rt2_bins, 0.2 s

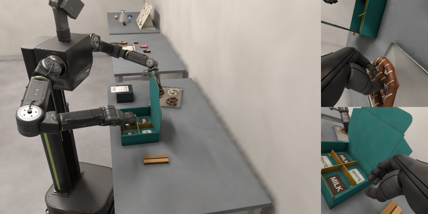R 443 -197 168, -9 32 -94, 60 77 21, 14, tips 13 26 105, 20 52 105, 6 52 105, -8 34 56, -18 33 50. L 472 324 62, 42 3 -91, -7 100 0, 5, tips 13 -26 105, 13 -50 106, 5 -37 57, -8 -34 51, -18 -34 46. Base. Camera 805 -1187 945, -17 82 -54, 97 22 3

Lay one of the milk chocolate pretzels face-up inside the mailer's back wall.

0 128 128 128 128 128 128 213 128 128 128 128 128 128 128 128 128 128 128 128 128 128 128 110 117 142 127 143 125 255 128 128 128 128 128 128 128 128 128 128 128 128 128 128 128 128 128 128
